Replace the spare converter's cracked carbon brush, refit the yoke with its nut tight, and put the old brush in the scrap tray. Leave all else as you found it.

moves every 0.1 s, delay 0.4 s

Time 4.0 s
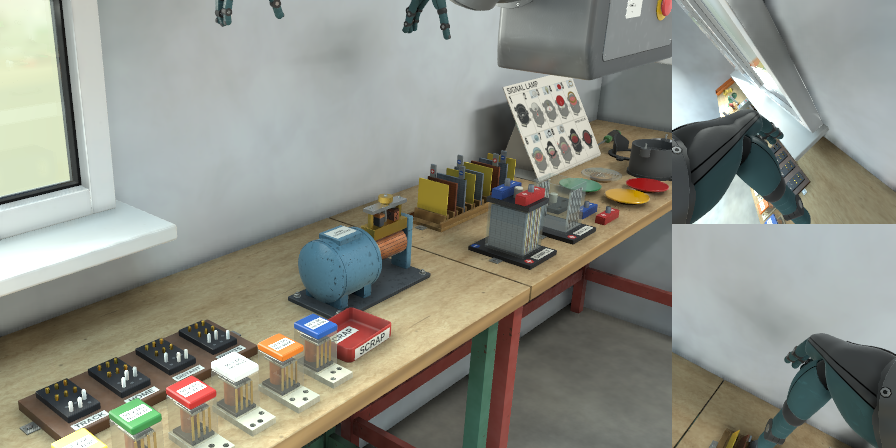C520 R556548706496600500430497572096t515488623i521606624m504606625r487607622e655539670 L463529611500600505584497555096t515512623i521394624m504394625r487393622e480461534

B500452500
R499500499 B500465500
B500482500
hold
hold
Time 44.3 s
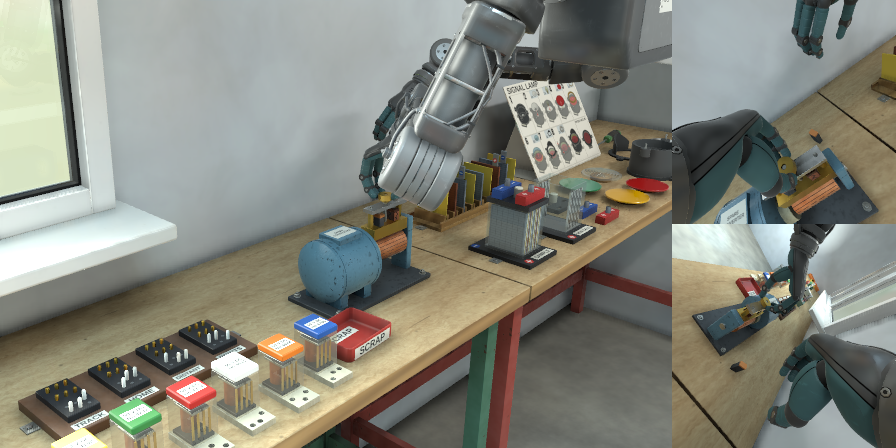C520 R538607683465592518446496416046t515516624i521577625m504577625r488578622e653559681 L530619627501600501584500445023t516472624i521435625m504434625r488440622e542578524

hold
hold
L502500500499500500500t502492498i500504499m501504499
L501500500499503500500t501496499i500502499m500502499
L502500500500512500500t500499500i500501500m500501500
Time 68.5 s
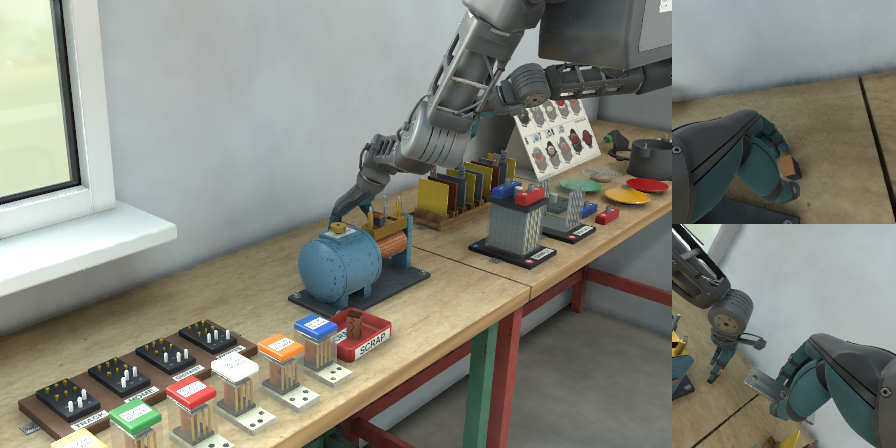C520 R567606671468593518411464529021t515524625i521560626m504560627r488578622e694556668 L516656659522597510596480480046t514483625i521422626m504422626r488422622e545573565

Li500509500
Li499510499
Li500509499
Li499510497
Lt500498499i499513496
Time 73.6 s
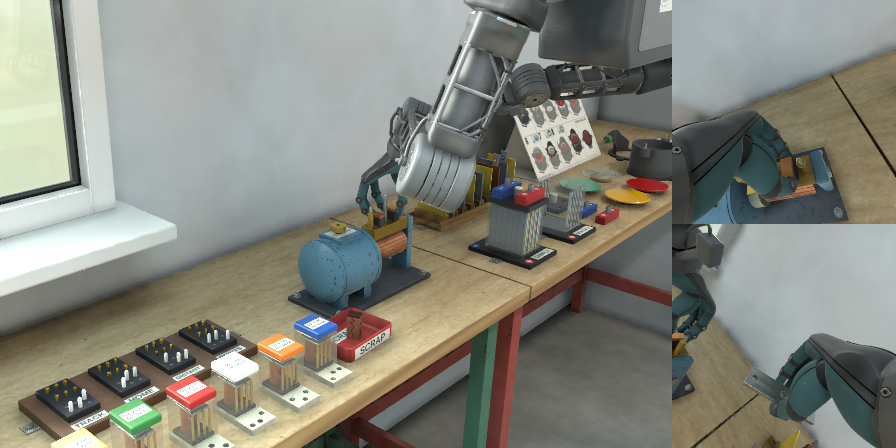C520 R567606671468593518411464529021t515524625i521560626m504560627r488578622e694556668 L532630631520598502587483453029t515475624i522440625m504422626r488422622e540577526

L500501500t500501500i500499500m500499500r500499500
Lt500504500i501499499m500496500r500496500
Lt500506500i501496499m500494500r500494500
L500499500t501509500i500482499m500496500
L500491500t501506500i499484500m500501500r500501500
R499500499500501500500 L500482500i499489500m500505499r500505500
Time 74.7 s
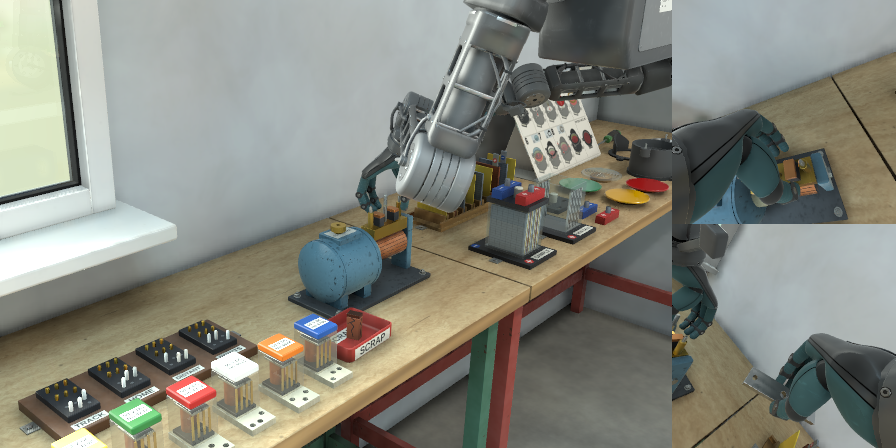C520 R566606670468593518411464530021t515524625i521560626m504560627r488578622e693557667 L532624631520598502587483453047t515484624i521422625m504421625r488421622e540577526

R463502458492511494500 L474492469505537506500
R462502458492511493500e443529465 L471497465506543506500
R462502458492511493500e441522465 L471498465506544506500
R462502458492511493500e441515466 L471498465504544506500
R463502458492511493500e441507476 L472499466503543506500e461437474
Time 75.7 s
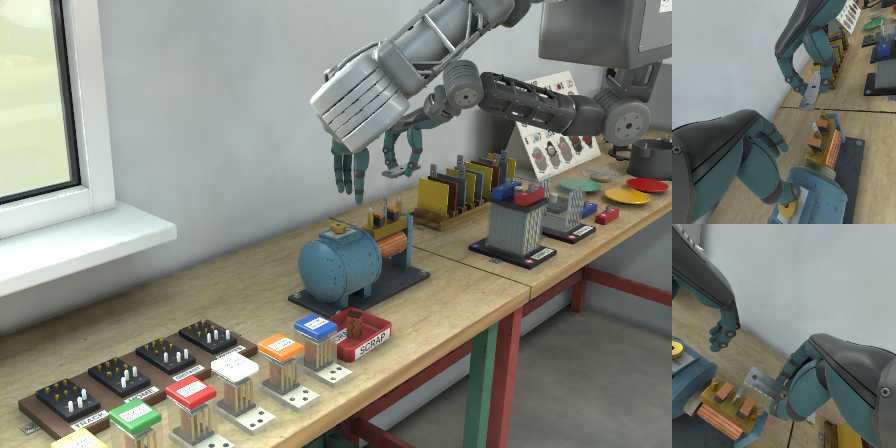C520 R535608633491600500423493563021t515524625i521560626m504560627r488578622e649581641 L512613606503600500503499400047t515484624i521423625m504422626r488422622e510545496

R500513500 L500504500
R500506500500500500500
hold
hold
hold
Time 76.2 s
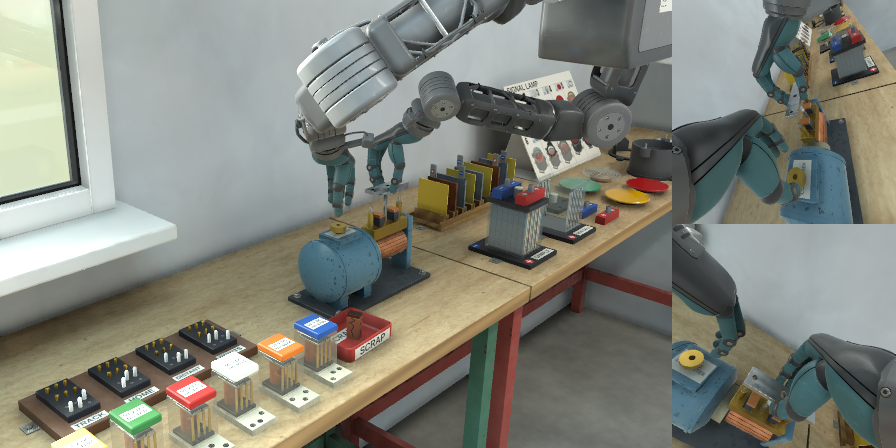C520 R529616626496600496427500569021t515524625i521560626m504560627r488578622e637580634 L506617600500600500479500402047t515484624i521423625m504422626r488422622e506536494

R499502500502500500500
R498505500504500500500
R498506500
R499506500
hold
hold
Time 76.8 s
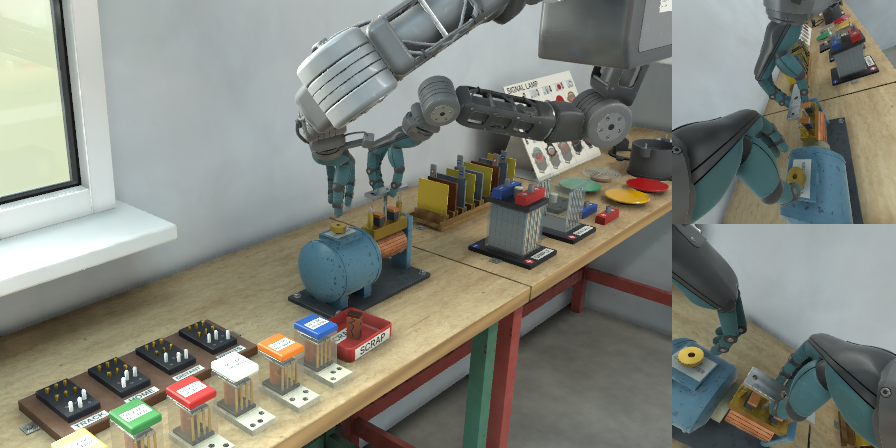C520 R529617626496600498427499569021t515524625i521560626m504560627r488578622e637580633 L506617600500600500479500402047t515484624i521423625m504422626r488422622e506536494

hold
R500503500 L499507501
R500507500 L498513501
R500508500 L498516501
R500507500 L498514500
R500506500 L499512500
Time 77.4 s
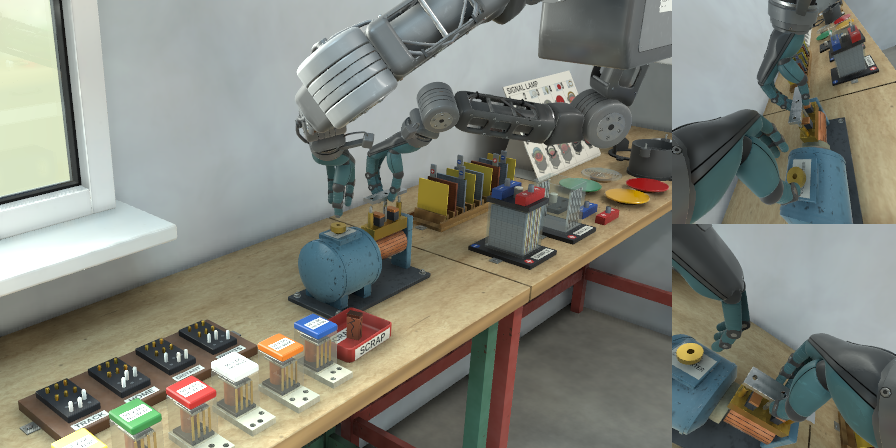C520 R528619626496600500427497569021t515524625i521560626m504560627r488578622e637580633 L506617600500600500479500402047t515484624i521423625m504422626r488422622e506536494

R500506500 L499511500
R500506500 L499510500
R500506500 L499509500
L500506500
hold
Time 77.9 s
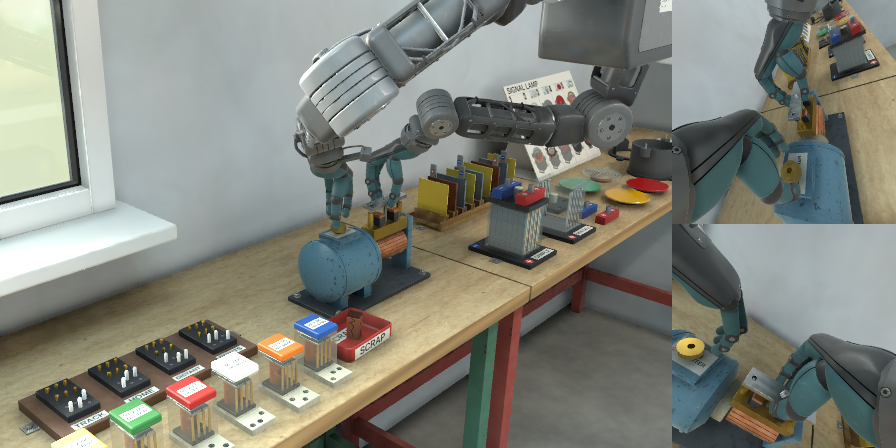C520 R528622626496600500427497569021t515524625i521560626m504560626r488578622e637581633 L505624600500600500479500402047t515484624i521423625m504422626r488422622e507540496

hold
hold
R500501500t500504500i500496499m500497499 Lt500489501i500511501m500512500r500512500
Rt499500500i500499500m500499500
Rt500498500i500502500m500502500r500502500 Lt500489500i500512500m500511500r500511499
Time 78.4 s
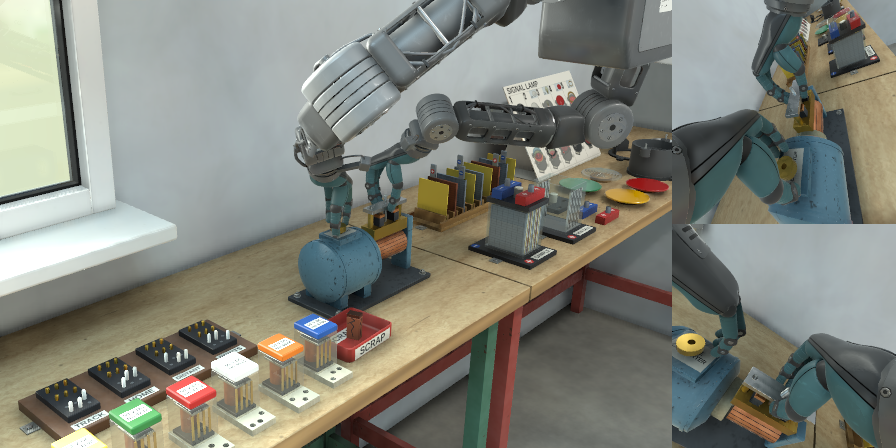C520 R528625626496600500427497569021t515524625i521560626m504560626r488578622e637581633 L505628600500600500479500402047t515484624i521423625m504422626r488422622e507542497

Rt500497500i500505500m500505500r500505500 Lt500495499i500506499
Rt500492499i500515499m500515499r500511500 Lm500501499r500506500
Rt500488499i500517499m500517499r500511500 Lt501491498i500506499m500502499
Rt500495499i500513500m500512499r500505500 Lt501485496i499509498m500504498
Rt500501499i500505500r500498500 Lt501483495i499510497m501505498
Rt500504500r500493500 Lt501483495i499511496m501506498r500502500
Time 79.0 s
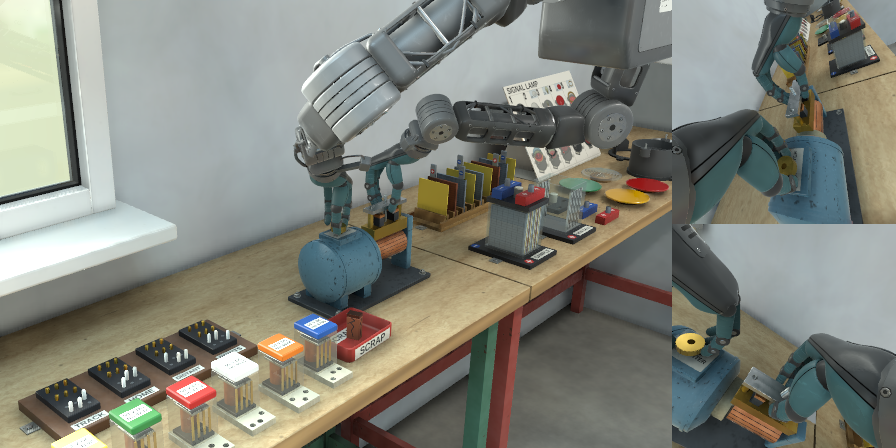C520 R528625626496600500427497569026t515521625i521562626m503562627r488580622e637581633 L505627600500600500479500402025t515474625i521434626m504434626r487435621e507542497

Rm501500500r500491500 Lt502484496
Rr500492500 Li500511497m500507498
hold
R500496500
R500488500 Lt501486496i499510497m500505498
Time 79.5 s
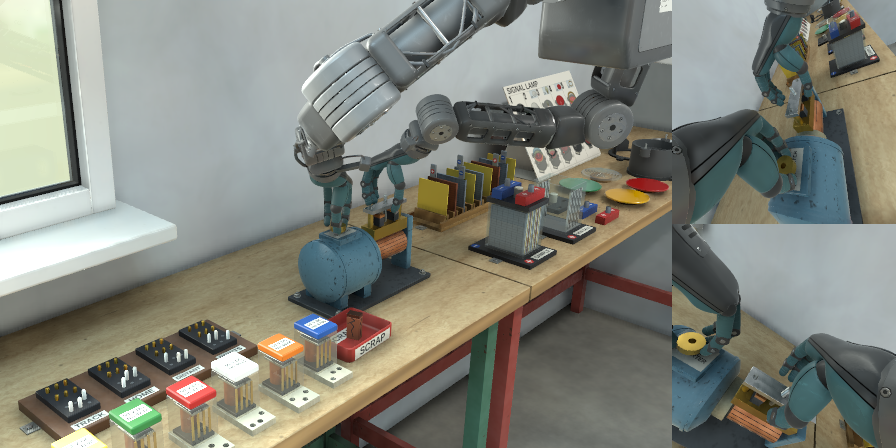C520 R528625626496600500427497569047t515515624i521578625m503578625r488586622e637581633 L505628600500600500479500402022t515472624i521435626m504434625r487440622e507542497

R500479501 Lt501488497i499508498
R500472503500498500500 Lt501490497
R502471510502491501500e505498519 Lt501490498i499507498m501504499
R505476521504481503500 Lt501491498
R508485534506471505500 L501495501i500506498m501503499
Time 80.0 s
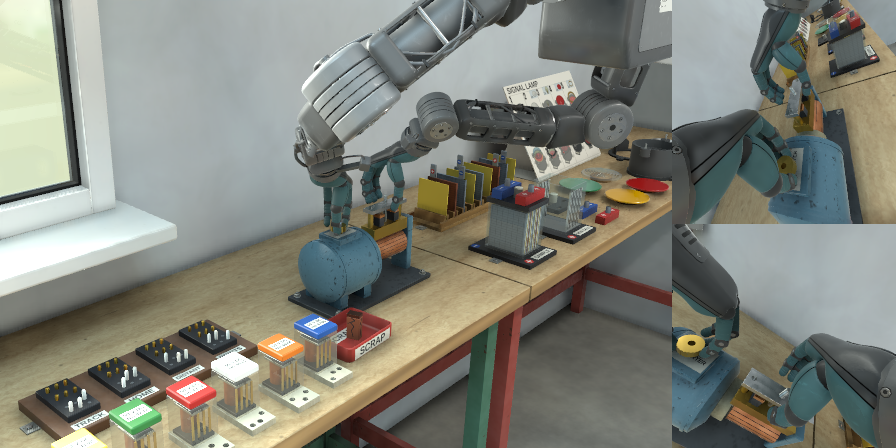C520 R528623626496600500427497569046t515516625i521577625m504578625r488578622e637581633 L505628600500600500479500402022t515472624i522435626m504435625r488441622e507542497

R509492542507463506500 L501487501m500503499
R510495546509459505500 L500477501t501491498
R510496548510458505500e528463574 L500469502500499500500
R510496547511458505500e522453572 L505468506500492500500t501489498
R510496547512459504500 L513473513499482499500
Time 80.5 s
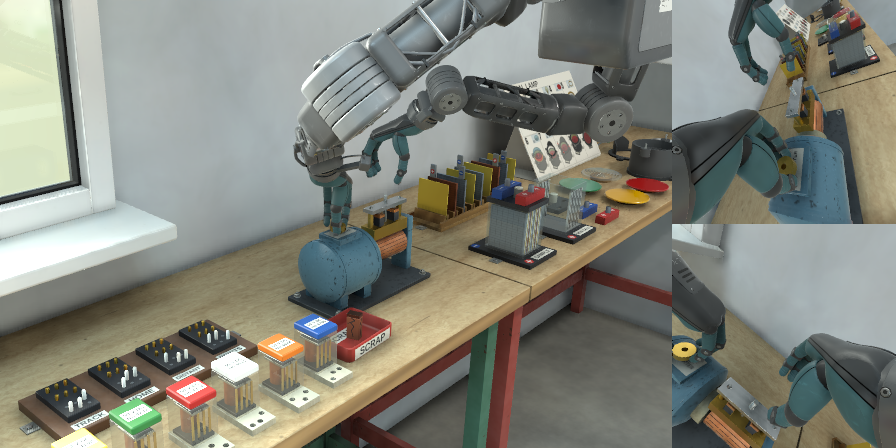C520 R530611634492600503413491549046t515516625i521577625m504578625r488578622e642579645 L505627600500600500479500402023t515473624i521436625m504435625r488441622e507541496

R510497545512462503500 L520481519499475499500
R509497542512467502500 L523490523500470500500e522538507
R508497538512470502500 L524497525500466500500t501492498i499506499
R508498536512471501500 L527500527500461500500i499505499
R507498536513471500500 L529499532500457500500t501493498
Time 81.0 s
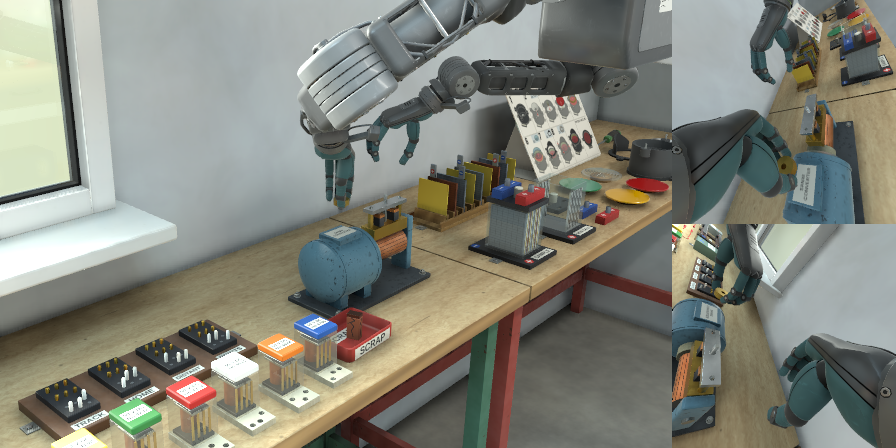C520 R534609657478597511405482476046t515516625i521577625m504578625r488578622e655560680 L507613603500600500490500400023t515473624i522435625m504435625r488441622e506537494

R505498529511476500500 L530499532500457500500t501494498
R504498519507483500500e496492504 L529500529499460500500
R502499509504490500500 L522502522499470501500t501492498
L515506515499481501500t501489497i500507498
L507509507499490500500t501485496i500509497m500505498
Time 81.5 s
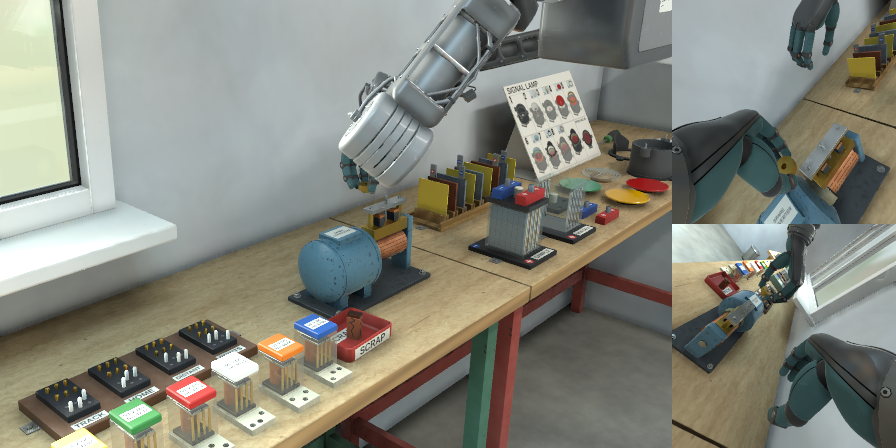C520 R538607679467593518436492424046t515516625i521577625m504578625r488578622e653539696 L522610618501600501557500418023t515473624i521435626m504435625r487441622e527568509

L503509502t501484496
L500506500i499509497
Lt501484496i499510497m501505498
hold
Lt501485496
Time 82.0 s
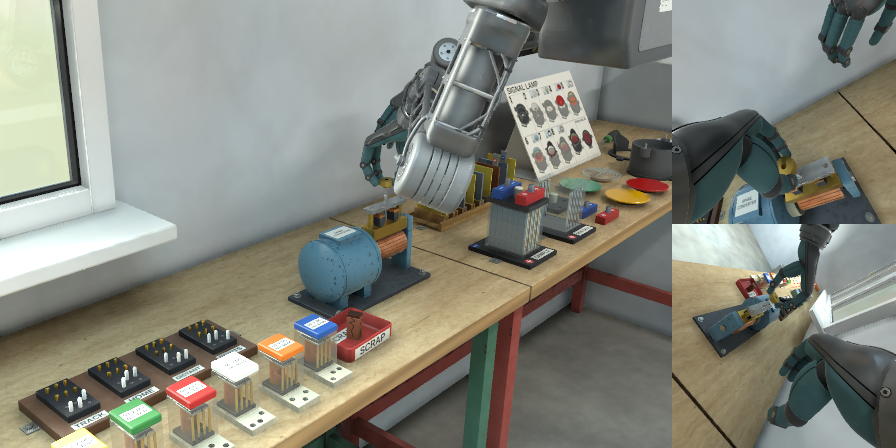C520 R539607682465592519446496416046t515516625i521577625m504578625r488578622e652538696 L530612626500600500584500445023t516473624i521436625m504435625r487441622e540577522

Lt501486497i499509498
L500501500t501487497i499508498
L499503501
L499505501t501489497i500507498m500504498
L499506500t501490498m500504499
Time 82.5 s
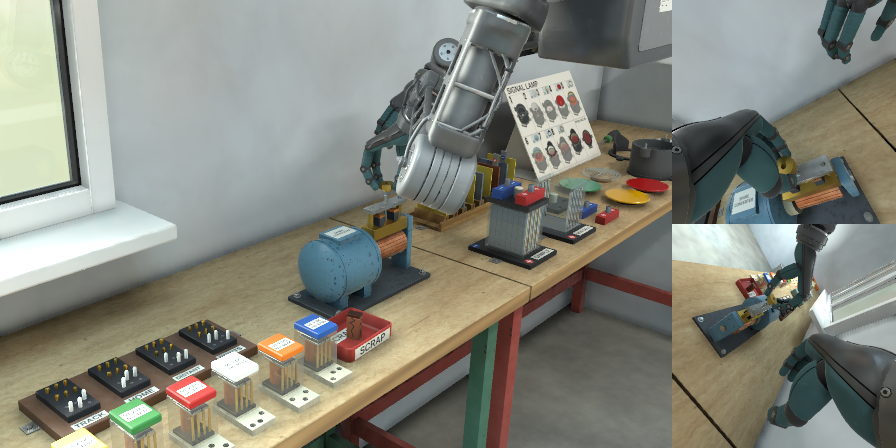C520 R539607682465592519446496416046t515516625i521577625m504578625r488578622e652538696 L530614627500600500584500446022t515472624i521436625m504435625r487441622e540577522

L500506500t501491498i500506499
L500506500
L500504500t501492498m500503499
Lt500493499i500505499
Lt500495499i500504499
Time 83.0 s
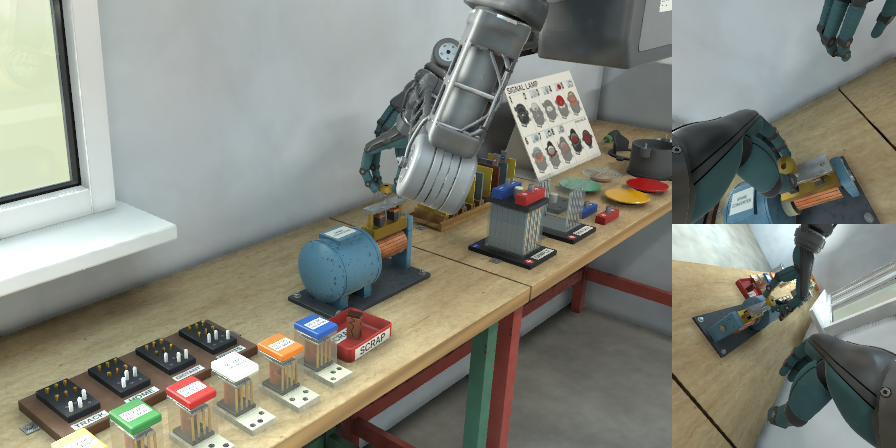C520 R539607682465592519446496416046t515516625i521577625m504578625r488578622e652538696 L529616627500600500584500446023t515473624i521435626m504435625r487441622e540577522

Lm501502499
Lt500497499i499503499
L500503500i499502499
L499507500
L500507500t501493499i500504499
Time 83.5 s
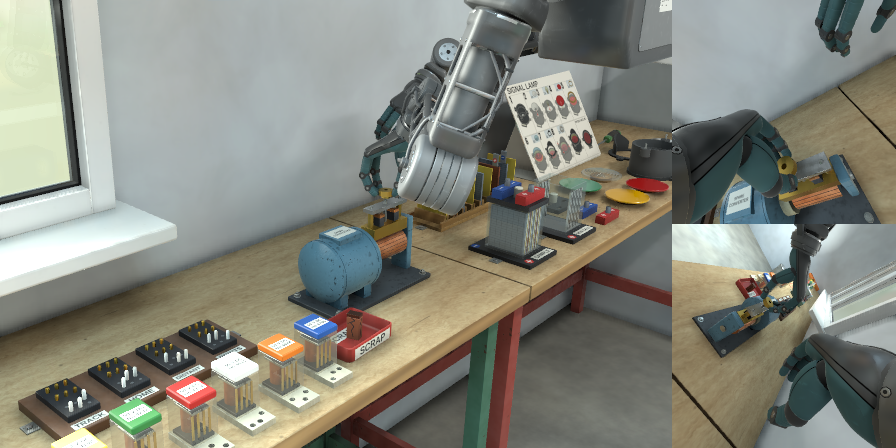C520 R539607682465592519446496416046t515516625i521577625m504578625r488578622e652538696 L529617627500600500584500446023t515474625i522435626m504435625r487441622e540577522

L500504500t501488498i500506499m500503499
Lt501484496i500509497m500505498
Lt501486497i499508498
Lt501489497i499507498m500505499r500501500
L500500500500505500500t500491498m500504499
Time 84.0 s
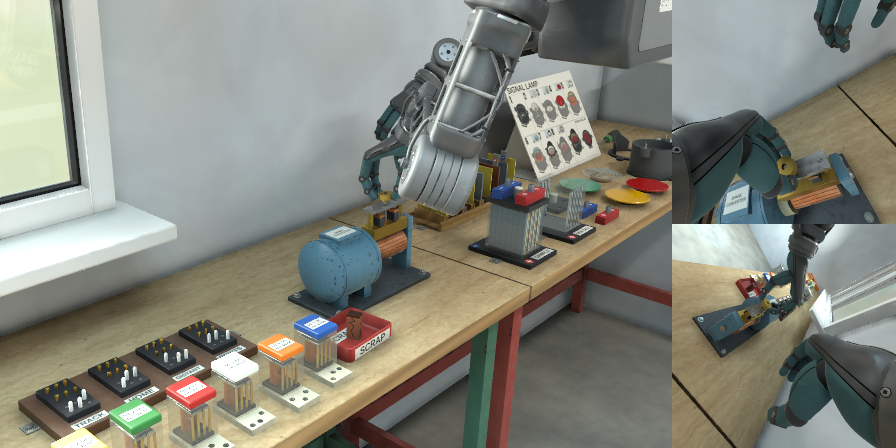C520 R539607682465592519446496416046t515516625i521577625m504578625r488578622e652538696 L529619627500600500584500446024t515474624i521435626m504435625r487441622e541577522

L500500500500513500500i500506499e484493491
L500500500501525500500t500492498
L500500499501535500500t500493498i500505499m500503499
L500500499501543500500t500494499i500504499
L501500499500549500500t500495499m500502500
L501500499501551500500t499495499
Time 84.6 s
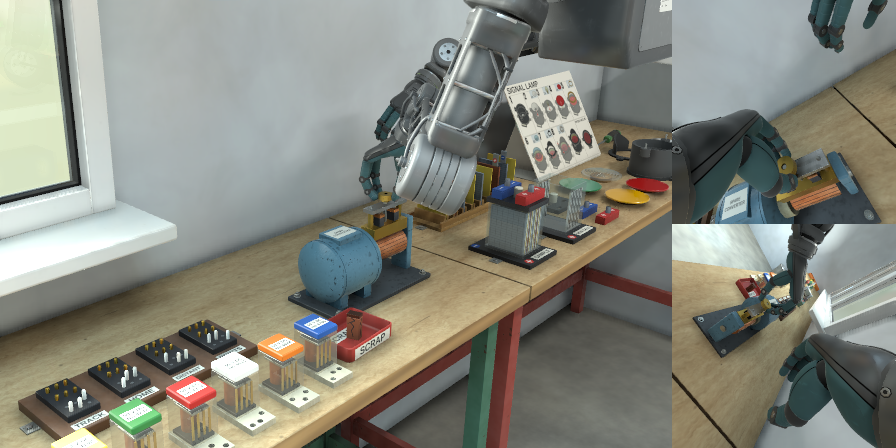C520 R539607682465592519446496416046t515516625i521577625m504578625r488578622e652538696 L529620627500600500580500439023t516473625i521435626m504435625r488442622e538576520

L501500499501551499500
L500500498501549499500i499503499
L500500499501547499500t500496499
L500500499500545499500t500497499e473475524
L499500499500545499500i500504499
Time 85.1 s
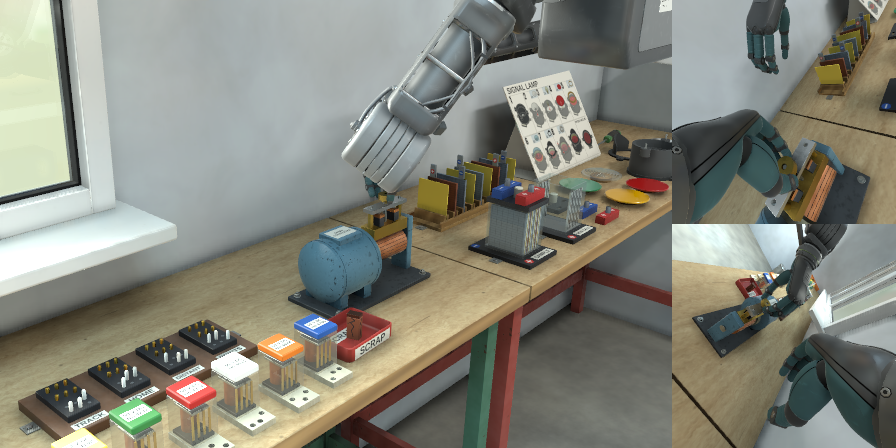C520 R539607682465592519446496416046t515516625i521577625m504578625r488578622e653538696 L530620626499600500516500401024t516474625i521435626m504435626r488442622e518563513

L499500499500546500500t500494499i500505499m501503499
L499500499501548500500t499491498i500507498m501504498
L499500499500551500500t499489498i500508498
L499500499500553500500t499490498
L499500500500553500500m500505498
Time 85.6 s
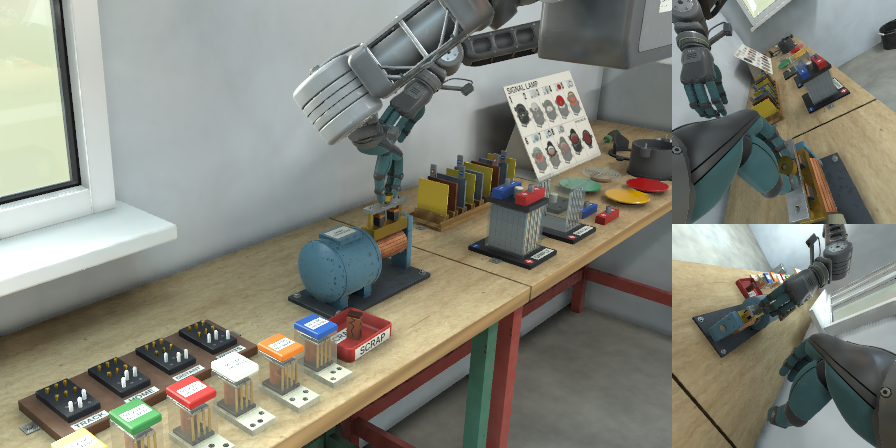C520 R539607682465592519446496416046t515516625i521577625m504578625r488578622e653538696 L529620626500600500439500421024t516474624i521435626m504435626r488442622e503549523

L499500500501553500500t500492498i499506498e505494550
L499500500501553500500t500493499m500504499
L499500500500553500500i500505499e507487547
L500500501500550501500
L499500501500534501500t500493498
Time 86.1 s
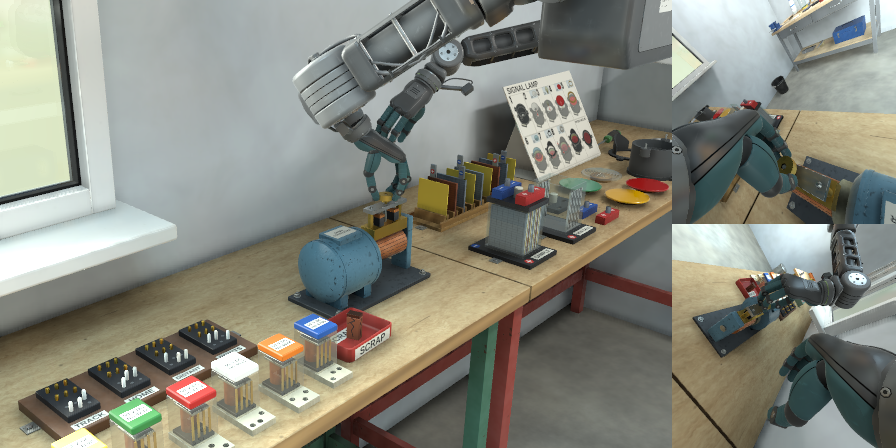C520 R539607682465592519446496416046t515516625i521577625m504578625r488578622e652538696 L529620625500600500400500497023t515473624i521435626m504435626r488442622e502548543

Lt499495499i499505499
L500500500500503500500t498496499i499504499m500503499
L500500500500500500500t499496499
L500500500500499500500t499497499i500502499m500502499
L500500500500491500500t500499500i500501500m500501500
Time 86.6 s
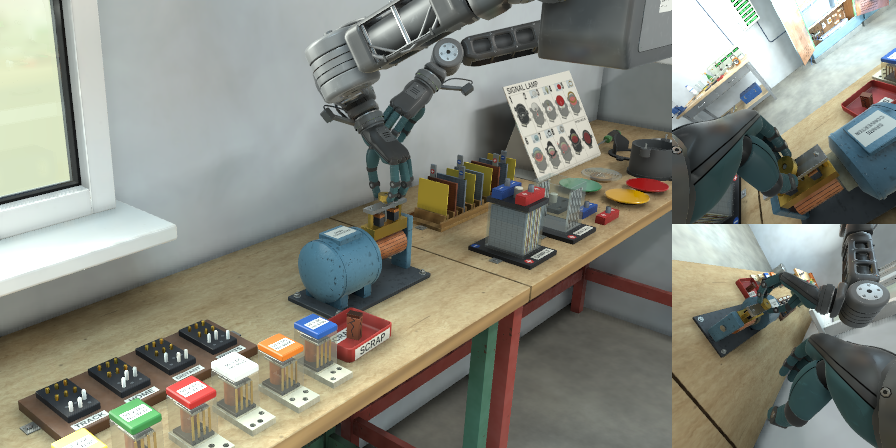C520 R539607682465592519446496416046t515516625i521577625m504578625r488578622e652538696 L528620626500600500433500574023t516473625i522435626m504435626r488442622e506544564

L499500500500480500500t500501500i500499500m500499500r500499500e494501487
L499499499500465500500t500503500i500497500m500497500r500497500
L500499499500452500500t501505500i500495500m500495500r500494500
L501499499500445500500t500505500i500491499m500492499r500486500
L501499499499443499500t500503500i500493500m500495500r500489500e491504448
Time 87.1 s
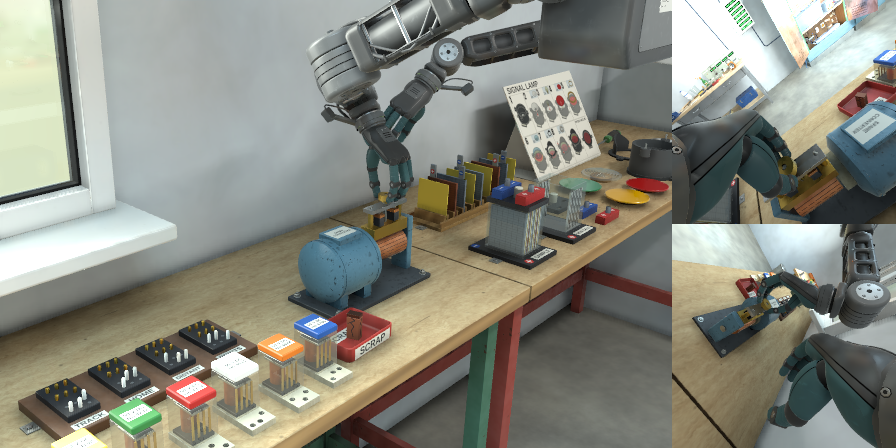C520 R539607682465592519446496416046t515516625i521577625m504578625r488578622e652538696 L528620626500600500430500571024t515474625i521435626m504435626r488442622e506544564

L501499499500443499500i500497500r500491500
L501500499500443500500
L502500499500446500500
L503500500500449499500e504503459
L503500501500452499500e513512463
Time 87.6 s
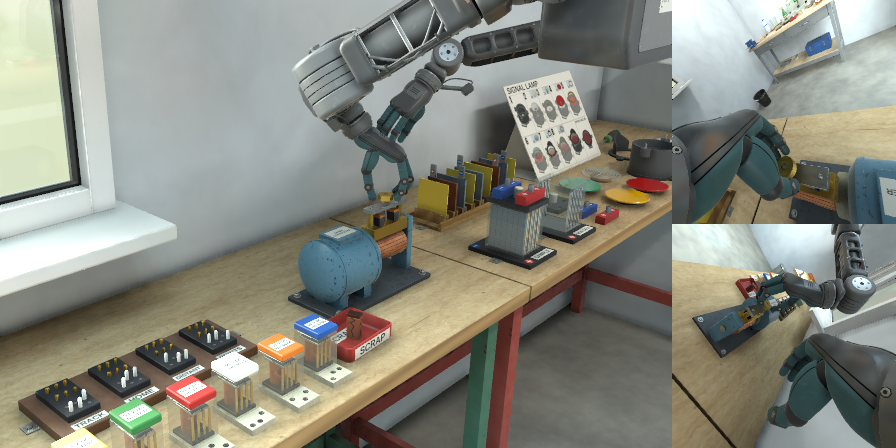C520 R539607682465592519446496416046t515516625i521577625m504578625r488578622e652538696 L529620625500600500400500499038t516479625i521427625m504427625r487430622e501547544

L503500501500455500500
L502500501500457500500e520518476
L501500501500456500500
L502501501500454500500
L501500502500451501500
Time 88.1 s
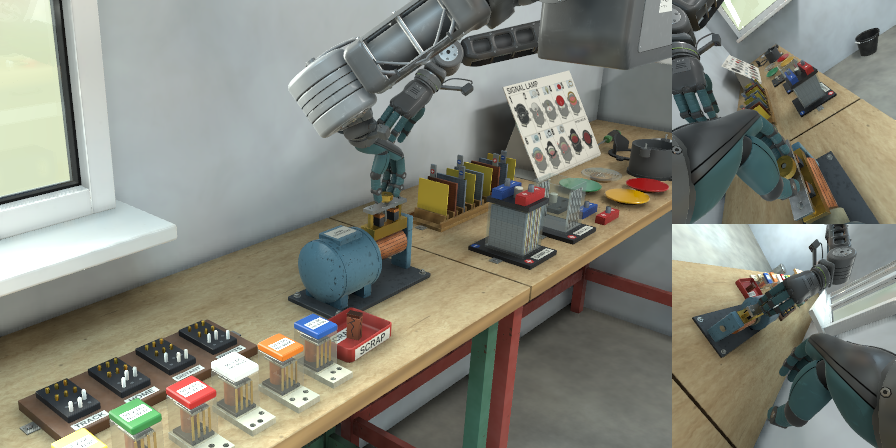C520 R539607682465592519446496416046t515516625i521577625m504578625r488578622e653538696 L529620625500600499442500419038t515480625i521427626m504427626r487427622e502549522

L500500503499447501500
L500500502499443500500
L500501502499442500500
L499501502499442500500e553532534
L499501502498442501500
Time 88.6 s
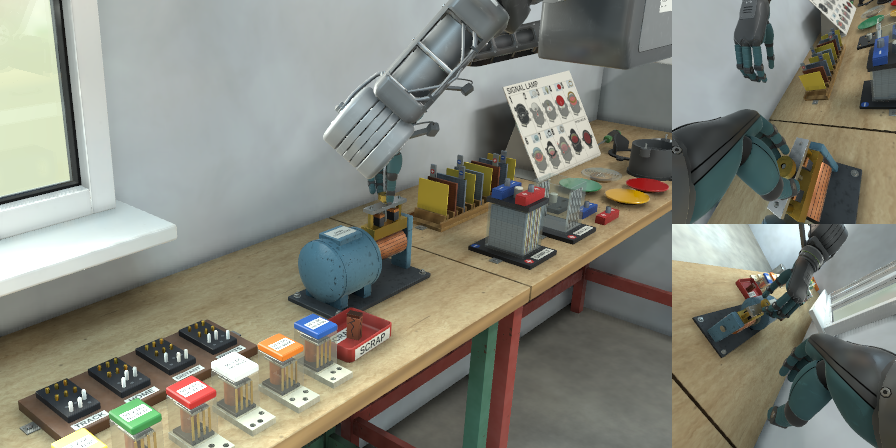C520 R539607682465592519446496416046t515516625i521577625m504578625r488578622e652538696 L530619626500600500517500401038t515480625i521427626m504427626r487427622e516561513

L499501502498443501500
L501501501498443500500e546512552
L501501500498455500500
L501500501499476500500
L501500500499493500500
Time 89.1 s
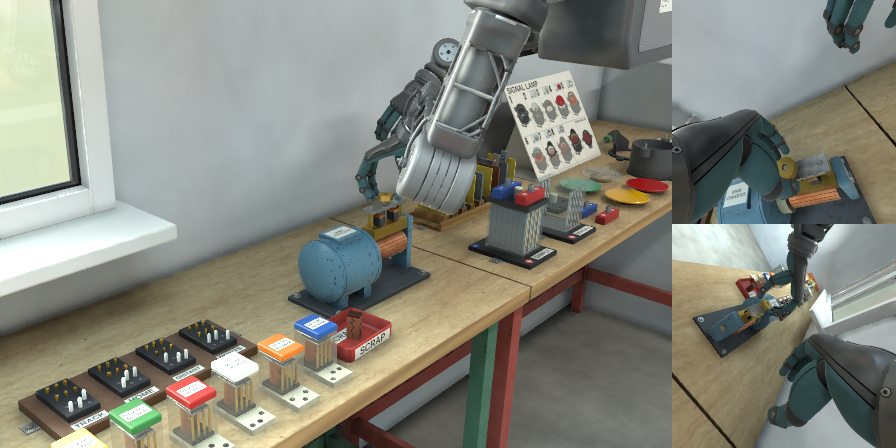C520 R539607682465592519446496416046t515516625i521577625m504578625r488578622e652538696 L529619627500600501592500461038t515480625i521427626m504427626r487427622e543578525

hold
hold
Lt500493500i500507500m500506500r500506500
hold
L500500500500501500500i500507500m500506500r500506500
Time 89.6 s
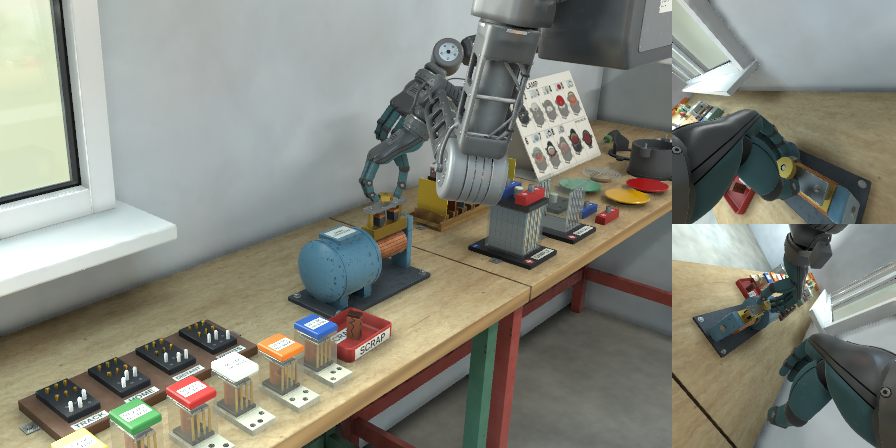C520 R539607682465592519446496416046t515516625i521577625m504578625r488578622e652538696 L529619627500600501598500521038t515480625i521427626m504427626r487427622e557581541

L500500500500502500500t500498499i500503499m500502499r500504500
L501500500500505500500t500491498i500506499m501503499r500506500
L501500500500511500500t501482495i499510497m501506498r500506500
L501500499500526500500t501477493i499513496m501507498
L501500499500540500500t501479493m500507497e468494463
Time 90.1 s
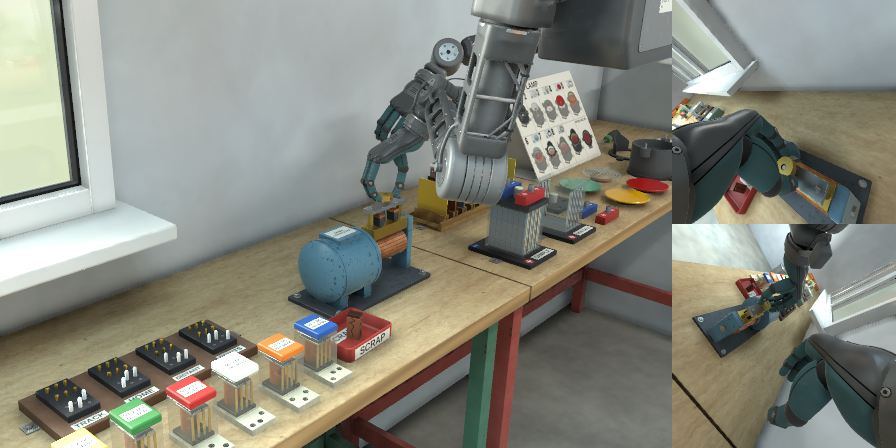C520 R539607682465592519446496416046t515516625i521577625m504578625r488578622e652538696 L529619627500600500598500521026t516474625i521433626m504432626r487432622e556581541

L501500498501551500500t500482494m500508497r500502500
L501500498501557500500
L501500497501559500500t499483495m501507498e446473458
L500500497500560500500t499485495i500511497
L500500497500560499500t499486496i500510497m501506498
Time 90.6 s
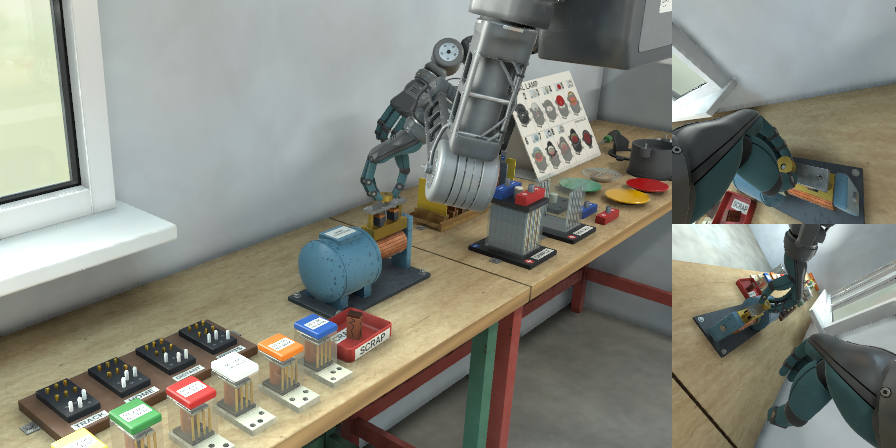C520 R539607682465592519446496416046t515516625i521577625m504578625r488578622e653538696 L530619627500600500599500487021t517470624i521435625m504433625r487439622e550580533

L500500497501559499500t498488496i500509497
L499500497501554499500t498489497i499508498m500506498
L499500498501549499500t499490497
L498500498500545499500
L498500499500543499500e470471522
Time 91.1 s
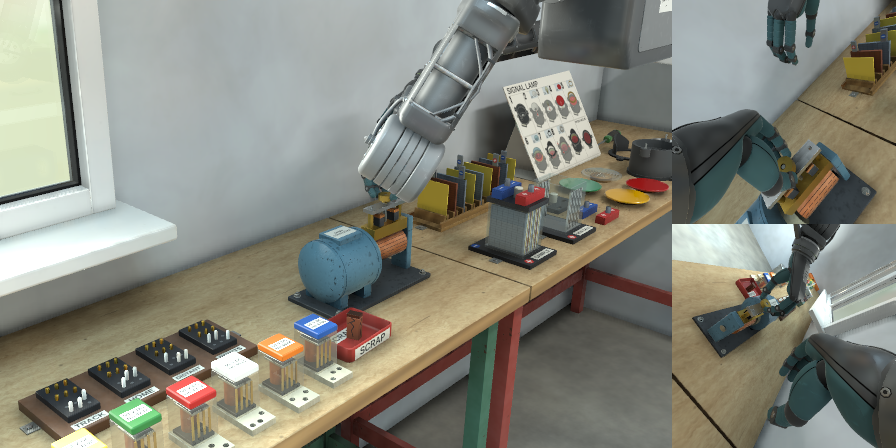C520 R539607682465592519446496416046t515516625i521577625m504578625r488578622e653538696 L530620626499600499540500408021t517470624i521435625m504433625r487440622e524567514

L497500499500543499500t499490498
L497500499501545499500i500507498
L497500500501548500500t499491498
L497500500501552500500m501505498
L497500501500556500500t499493498i499506498m501504499
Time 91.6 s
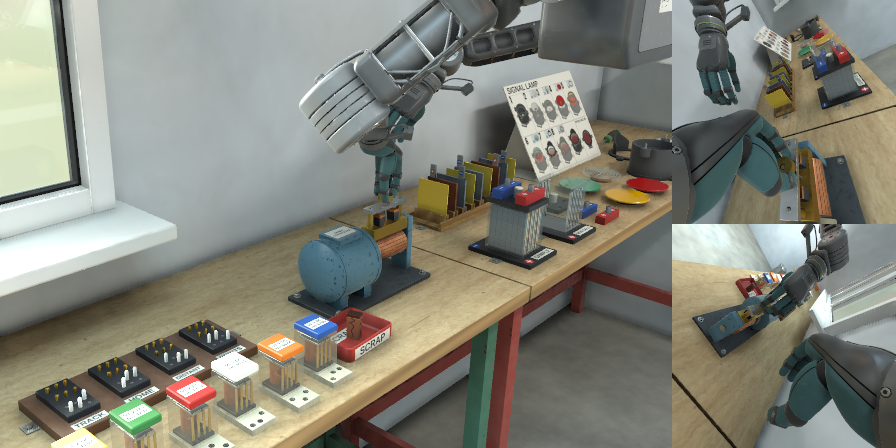C520 R539607682465592519446496416046t515516625i521577625m504578625r488578622e653538696 L530620625499600500457499410021t516471624i521435625m503433625r487440622e504550519

L497500501500558500500
L498500502500560500500i499505499m500505499
L498500502500560500500t499492498i500506499e509491558
L499500503500560500500t499490497i500507498e509484556
L499500503500551500500t499491497
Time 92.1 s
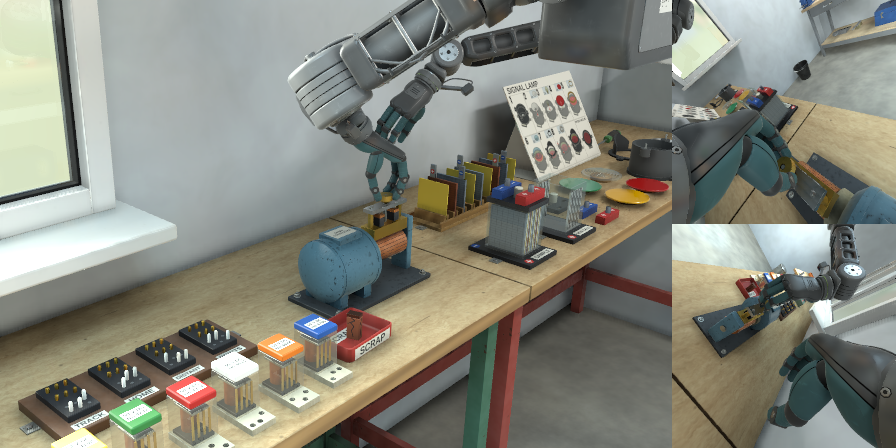C520 R539607682465592519446496416046t515516625i521577625m504578625r488578622e652538696 L529620625500600501403500474022t516471624i522435625m504433625r487440622e501547537

L500500502499530501500t499492498i499506498
Lm501505498
Lt498490497i499507498
L500500501500500500500t498489497
Lt498488497
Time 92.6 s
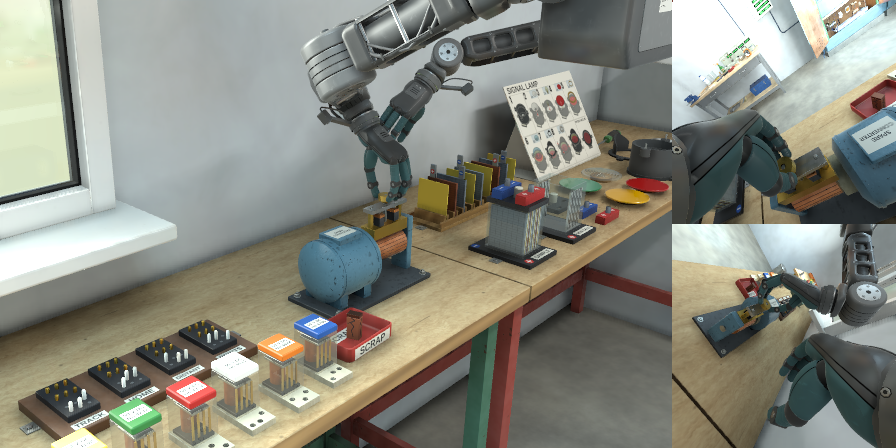C520 R539607682465592519446496416046t515516625i521577625m504578625r488578622e652538696 L528620625501600501426500568022t516471624i522435625m504433626r487440622e504543563

Li499508498m500506498
L501500501500496500500t499493498i500505499m500504499
L501500501500487500500t500499500i500501500m500501500
L501500500500475500500t500502500i500498500m500498500r500498500
L501500500500460500500t500504500i500496500m500496500r500496500e490505469
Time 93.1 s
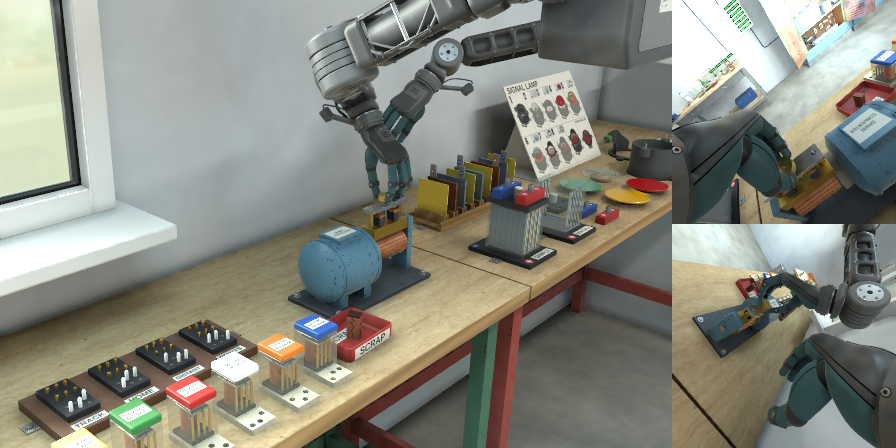C520 R539607682465592519446496416046t515516625i521577625m504578625r488578622e652538696 L528620626501600500433500574022t516471624i521435625m504433626r487440622e505542565

L501500499500449500500t500507500i500493500m500494500r500490500
L501500498499443500500t500507500i499493499r500489500
L501500498499442500500t499504500i499496499m500498499r500490500
L502500499499443500500i500499500e494501447
L502500499500444500500
